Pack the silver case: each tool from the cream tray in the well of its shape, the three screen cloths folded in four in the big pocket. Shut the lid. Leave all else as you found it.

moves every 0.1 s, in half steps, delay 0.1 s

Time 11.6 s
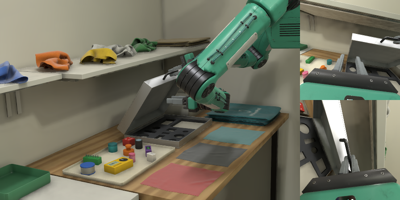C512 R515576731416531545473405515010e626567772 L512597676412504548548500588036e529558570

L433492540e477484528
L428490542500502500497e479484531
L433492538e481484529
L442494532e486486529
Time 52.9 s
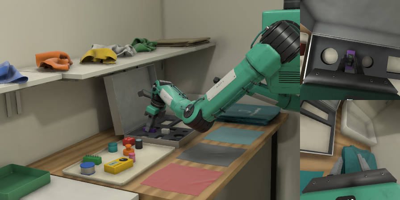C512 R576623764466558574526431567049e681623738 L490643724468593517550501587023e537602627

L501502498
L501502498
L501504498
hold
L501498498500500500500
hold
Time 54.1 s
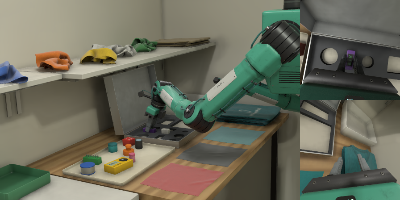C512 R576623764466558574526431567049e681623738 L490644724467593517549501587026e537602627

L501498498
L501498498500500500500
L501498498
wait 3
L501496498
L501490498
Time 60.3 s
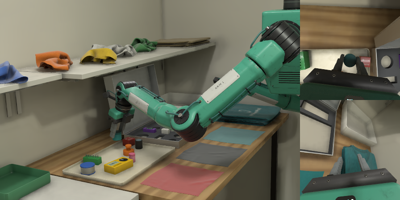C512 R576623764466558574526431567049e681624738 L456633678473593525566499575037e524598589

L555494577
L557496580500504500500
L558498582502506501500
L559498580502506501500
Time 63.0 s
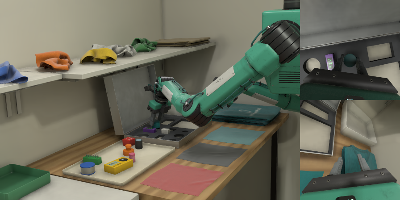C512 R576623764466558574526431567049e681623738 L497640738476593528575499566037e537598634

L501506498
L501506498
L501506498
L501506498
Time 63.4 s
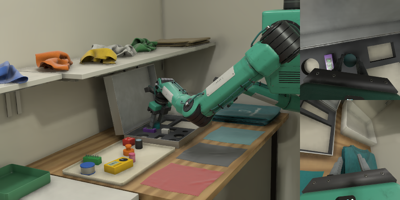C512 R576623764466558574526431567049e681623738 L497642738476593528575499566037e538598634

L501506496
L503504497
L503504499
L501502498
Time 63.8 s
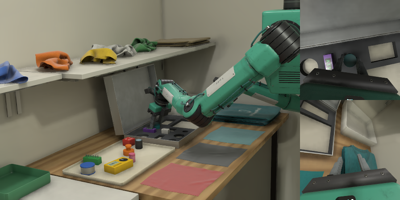C512 R576623764466558574526431567049e681623738 L498643738476593528575499566037e538599634

L501502498
L501502498
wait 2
L501502498500500500510
L501500498500500500509
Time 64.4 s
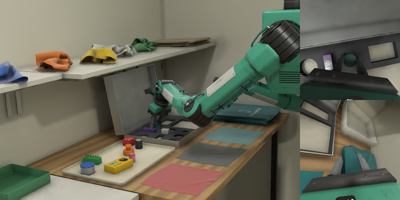C512 R576623764466558574526431567049e681623738 L497644738476593528575500566037e538599634

hold
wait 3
L501496496
L501490496
L501476498
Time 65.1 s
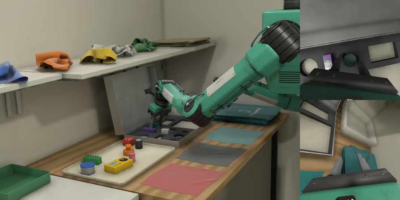C512 R576623764466558574526431567049e681623738 L497644738476593528575500566046e538599634

L501466498
L498462489500498500500
L491462478
L479470458500494500500
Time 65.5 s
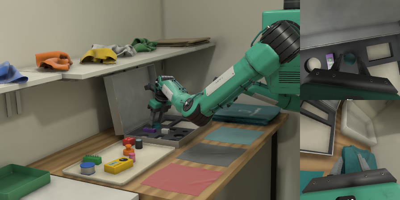C512 R576623764466558574526431567049e681623738 L497637737476593528575500566046e536598633

L470480441500492500500
L464488428500490500500
L460490420500488500503e479508440
L457494413500486500500
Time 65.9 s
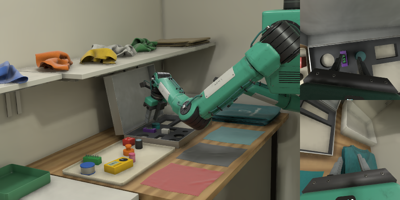C512 R576623764466558574526431567049e681623738 L491633726474593527571500570046e533599625

L452498407500484500500
L451498404500482500500
L451498404500482500504
L452500402500482500500
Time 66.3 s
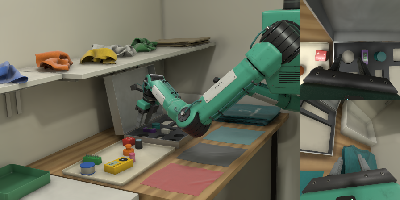C512 R576623764466558574526431567049e681623738 L481633707471593524563500578049e530602610

L452498402500482500500
L453498405500484500500e491496435
L450498402500482500504
L450498402500482500500
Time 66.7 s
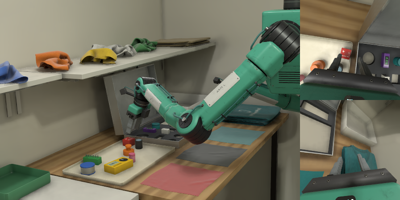C512 R576623764465558574526431567049e681623738 L471633687469593520552499585053e529603595

L452498402498482499500
L452498402498484499500
L452498402499484502504
L452498402499482502500
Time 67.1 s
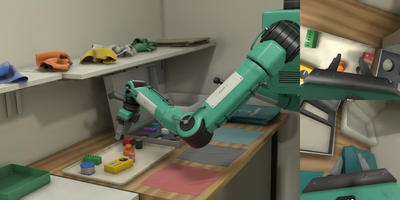C512 R576623764466558574526431567049e681623738 L460633666467593515541500591057e529602582

L453498405500482500500
L453498405500482500500
L451498404500482500504
L453498405500482500500e496482458
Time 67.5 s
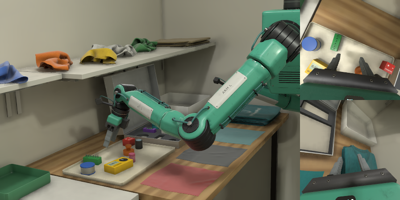C512 R576623764466558574526431567049e681623738 L449633645465593511528500596061e529600571

L455498406500484500500e497480461
L457500413499486502500e499484468
L462506423499490502500
L468512436500492500500
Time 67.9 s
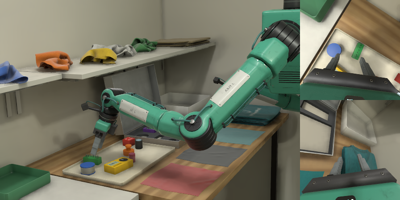C512 R576622764466558574526431567049e681623738 L439633625464593506517500599065e529596563

L476516449
L484522467
L492528480499498502500
L500530494
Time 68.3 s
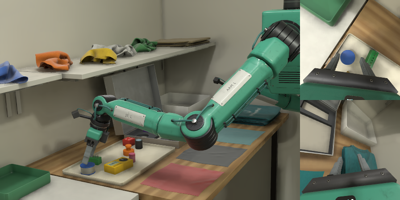C512 R576623764466558574526431567049e681623738 L433637614464593505513500599065e529595559

L503530499
L502520501
L502508501
hold
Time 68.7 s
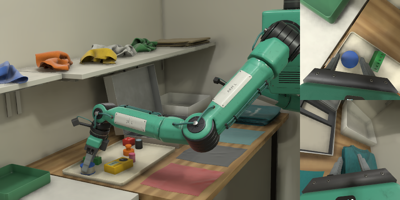C512 R576623764466558574526431567049e681623738 L432644613463593505512500599065e531597560

hold
L502498501
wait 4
L502496501
hold
hold
hold
L500498500500500500494
L498498499
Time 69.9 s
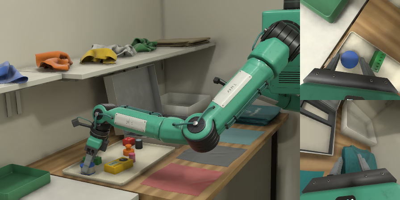C512 R576623764466558574526431567049e681623738 L433644613463593505512500599065e531597560

L499498497500500500494
hold
L503498499500500500494
hold
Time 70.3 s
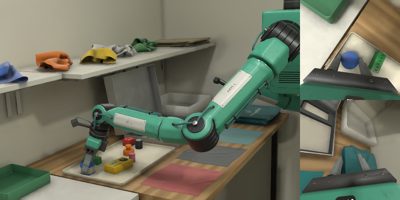C512 R576623764466558574526431567049e681623738 L432644613463593505512500599053e530597560

L502498501500500500494
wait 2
L502494501
L502490501
L502476501
L504464501
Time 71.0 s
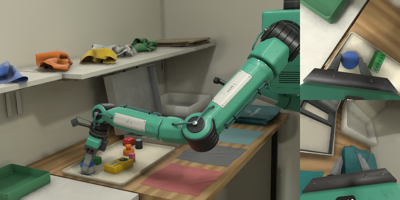C512 R575623764466558574526431567049e681623738 L432643613464593505512500599053e530596560

L506456506
L511456517500502500500
L521466537500504500500
L531476558500506500500
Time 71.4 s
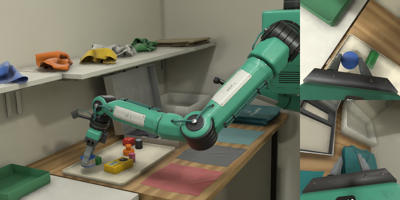C512 R576622764466558574526431567049e681623738 L433636614464593505513500599053e529595560

L539484571500508500500
L542488579500510500500
L546494586500512500500e494510534
L548496591500512500500e495510538
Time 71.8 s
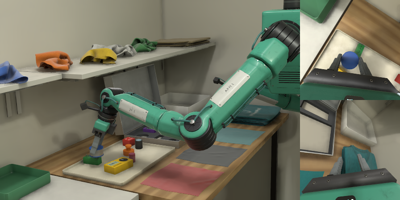C512 R576623764466558574526431567049e681623738 L440632629464593507518500598053e529597565

L550498592500514500500
L548498591500514500500
L548498591500512500500
L549498594500512500500
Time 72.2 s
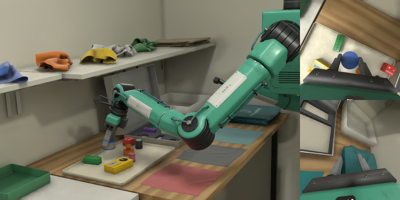C512 R576623764466558574526431567049e681624738 L450632648465593510528500596053e528600573

L550496592500512500500
L550496592500514500500
L550498592502514501500
L548498591502512501500
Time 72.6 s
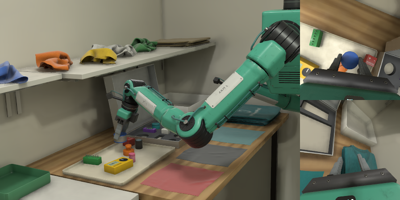C512 R576623764466558574526431567049e681624738 L461632669466593513537500593053e528602585

L549498589500512500500e499498561
L551498590500514500500e499494563
L548498587500512500500
L546500584501510498500
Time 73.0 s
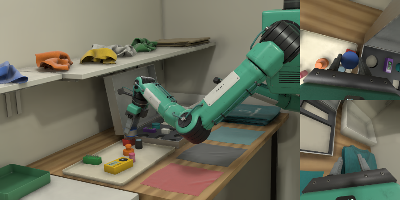C512 R576623764466558574526431567049e681623738 L471632688467593516546500589053e529602598

L541502576502508501500
L535506563502508501500
L524512545
L518518528
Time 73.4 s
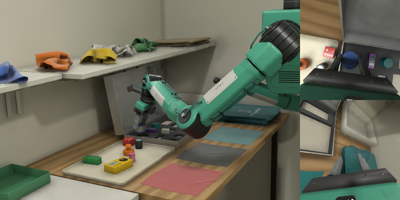C512 R576623764466558574526431567049e681623738 L479633705468593519551500586053e531602611

L509522512
L504520501
L501512498
L501506498
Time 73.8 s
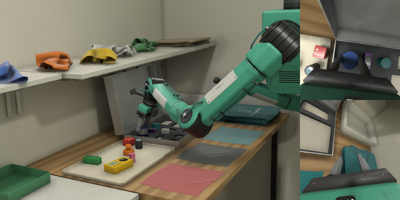C512 R576623764466558574526431567049e681623738 L481638709469593519552500585053e533603614

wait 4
L501498496
hold
L501498496
hold
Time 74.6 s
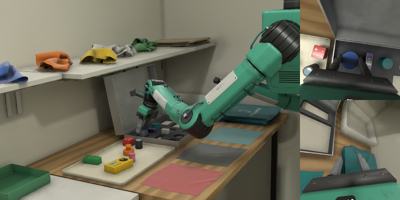C512 R576623764466558574526431567049e681623738 L481639709469593519552500585053e533604614

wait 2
L501498498
L501500498
L501502498
L501504498
L501504496
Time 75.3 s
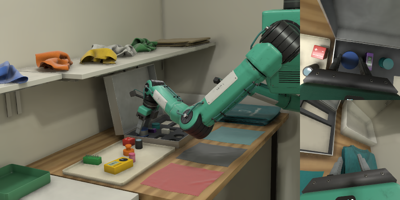C512 R576623764466558574526431567049e681623738 L481640709469593519552500585053e533604613

L503504497
L503504499
L501508498
L501506498
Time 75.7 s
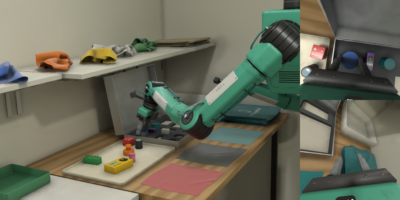C512 R576623764466558574526431567049e681623738 L481641709469593519552500585053e534604613

L501504498
L503504499
L503502499
L501502498
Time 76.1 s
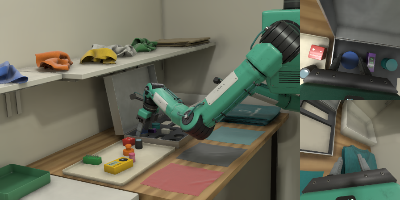C512 R576623764466558574526431567049e681623738 L481643709469593519552500586053e534605613

hold
L501502498
hold
L501498498
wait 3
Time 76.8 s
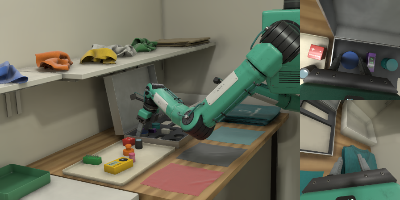C512 R576623764466558574526431567049e681623738 L481643709469593519552500585053e534605613

hold
hold
L501498498500500500511
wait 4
L501496498
L501490498
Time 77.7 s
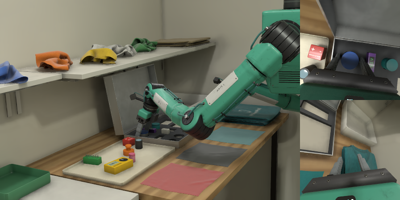C512 R576623764466558574526431567049e681623738 L481643709469593519552500585064e534605613

L501478496
L501468496
L498460493
L491460484500502500495
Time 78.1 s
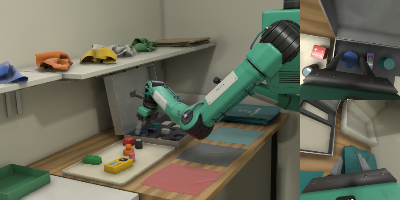C512 R576623764466558574526431567049e681623738 L481639709469593519552500585064e533604613

L477466464500504500500
L464478445500508500494
L454490431500510500500
L452500426500510500500
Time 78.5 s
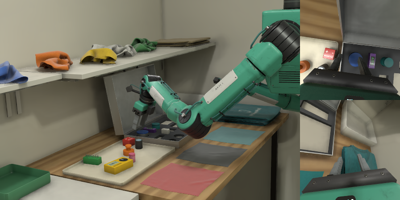C512 R576623764465558574526431567049e681623738 L477633702469593520555500584052e530602608

L461512437500508500500
L470524453
L483534475500502500500
L493536489
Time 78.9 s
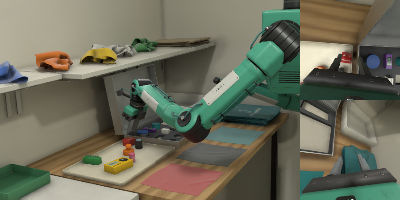C512 R576623764466558574526431567049e681623738 L467636688471593522559500581052e529602597

L499534496
L501528498
L503518499
L503508499
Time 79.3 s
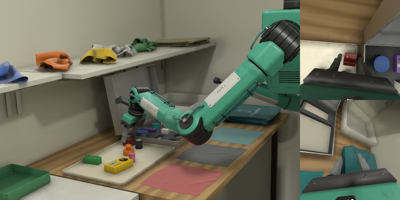C512 R576623764466558574526431567049e681623738 L467643688471593522560500580052e530604597

L503502499
hold
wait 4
L502498501
hold
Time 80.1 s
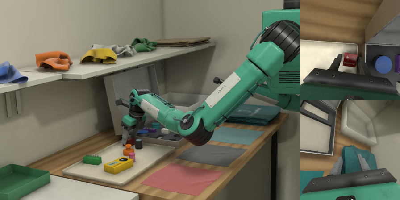C512 R576623764466558574526431567049e681623738 L467644688471593522560500580052e531604597

hold
hold
L503498499500500500495
L503496499
L503496499500500500495
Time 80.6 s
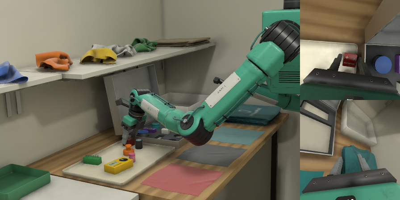C512 R576623764466558574526431567049e681623738 L467644688471593522560500580047e531604597

hold
L501498498500500500495
hold
L500498500499500502495
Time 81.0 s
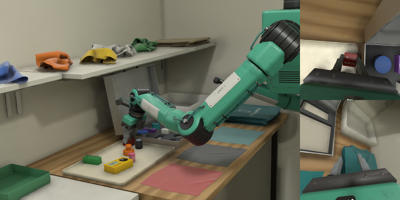C512 R576623764466558574526431567049e681623738 L467644688471593522560500580040e531604597

hold
L503500499500500500495
hold
L503500499500500500504
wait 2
L503496499
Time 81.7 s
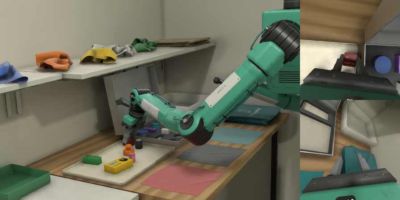C512 R576623764466558574526431567049e681623738 L467644688470593522559500580039e531604597

L503490499
L501476498
L502464501e488486498
L507458505
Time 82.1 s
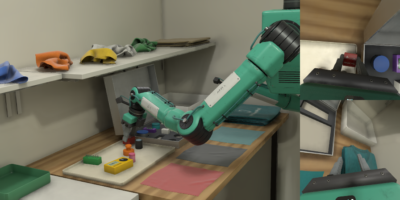C512 R576623764466558574526431567049e681623738 L467640688470593522560500580039e529603597

L516458510
L532464524500498500500
L548474538500496500500
L562484552500496500500
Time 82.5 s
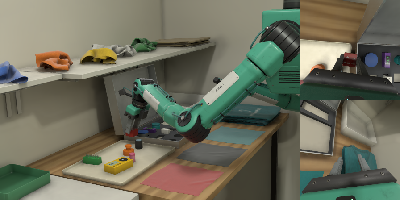C512 R576623764466558574526431567049e681623738 L472633692470593521559500581039e529602598

L571492557500494500500
L576498561500494500500
L577498563500494500500
L577498563500494500500
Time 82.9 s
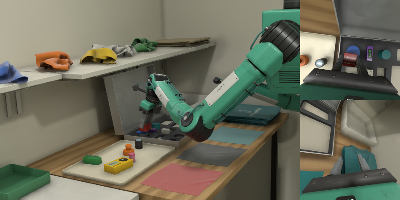C512 R576623764466558574526431567049e681623738 L487632705469593520555500583039e533604608

L578498562500494500500
L578500562500494500500e526504558
L576500561500494500500e526500558
L567504556500494500500e527500554
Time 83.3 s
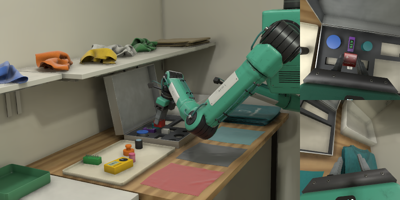C512 R576623764466558574526431567049e681623738 L503632719468593518551501586039e539606620

L560508547
L544516532501498498500
L526522518
L511524506
